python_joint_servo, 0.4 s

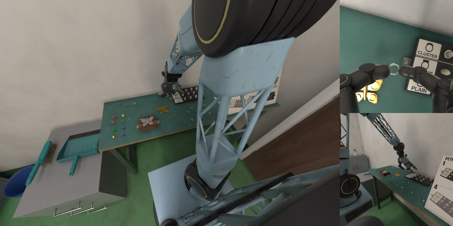R joints -23 7 -28 128 11 23 69, 626 -35 65, 39 -1 -92, 11 -99 6, 15, tips 0 -24 157, 30 117 164, 0 14 161, -30 113 167. Torso joints 257. Camera 12 176 624, 60 -22 -77, -35 -94 0
arm.servo_j([-0.393, 0.122, -0.490, 2.230, 0.195, 0.408, 1.202])
arm.gripper.move(0.015)
arm.move_thumb(0.000, -0.024, 0.157)
arm.move_index(0.030, 0.117, 0.164)
arm.move_middle(0.000, 0.014, 0.161)
arm.move_ring(-0.030, 0.113, 0.167)
torso.move(0.257)

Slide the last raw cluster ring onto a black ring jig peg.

arm.servo_j([-0.477, 0.222, -0.748, 2.151, 0.097, 0.435, 1.579])
arm.gripper.move(0.000)
arm.move_thumb(0.000, -0.021, 0.156)
arm.move_index(0.030, 0.118, 0.163)
arm.move_middle(0.000, 0.012, 0.159)
arm.move_ring(-0.030, 0.117, 0.164)
